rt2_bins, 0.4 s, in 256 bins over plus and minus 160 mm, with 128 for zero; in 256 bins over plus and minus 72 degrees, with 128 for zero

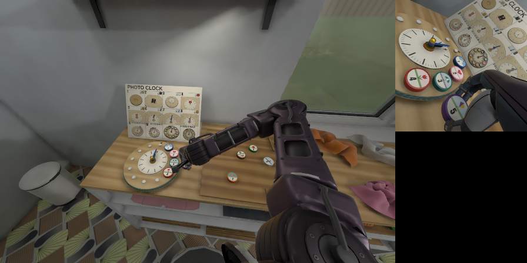R 429 -162 77, 0 -1 -100, 100 -5 0, 39, tips 13 13 104, 20 64 105, 5 64 105, -8 35 48, -18 34 44. Base. Camera 123 -44 554, 64 -37 -67, -50 -87 0

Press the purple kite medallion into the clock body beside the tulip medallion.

0 139 208 123 128 128 122 180 128 128 128 128 128 128 128 128 128 128 128 128 128 128 128 128 128 128
